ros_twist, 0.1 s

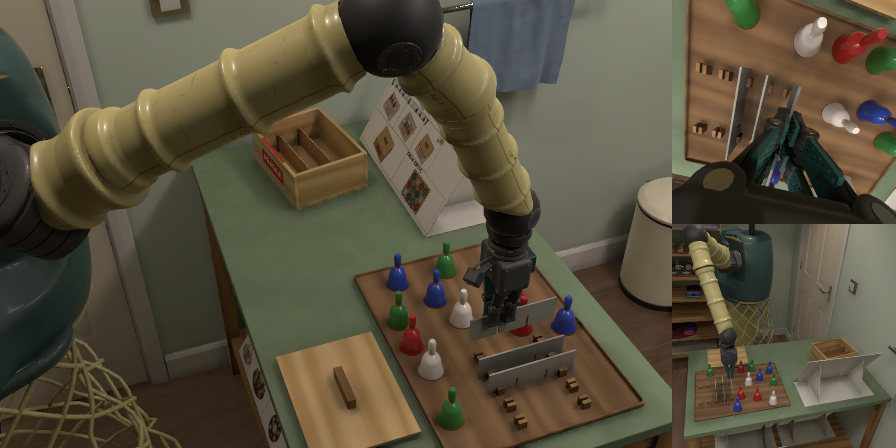R 670 -549 113, 1 0 -100, 41 91 1, 2. Base. Camera -190 -1130 1125, 51 59 -62, 74 -67 -4

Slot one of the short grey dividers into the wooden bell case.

twist: {linear: {x: 0.021, y: 0.140, z: 0.171}, angular: {x: 0.00, y: 0.00, z: 0.00}}
gripper: {position: 0.000}
cmd_vel: {linear: {x: 0.000, y: 0.000}, angular: {z: 0.00}}
